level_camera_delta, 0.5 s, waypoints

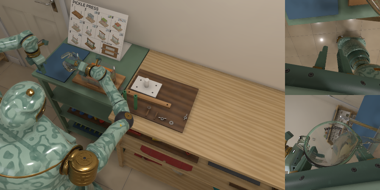R -373 943 910, -85 11 51, 36 84 41, 85. L -525 936 845, -1 100 -1, 74 0 -67, 25. Base. Camera 1123, 2 81 59, 100 -2 0

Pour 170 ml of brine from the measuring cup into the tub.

R504495501495500513490 L500500500 B500500500
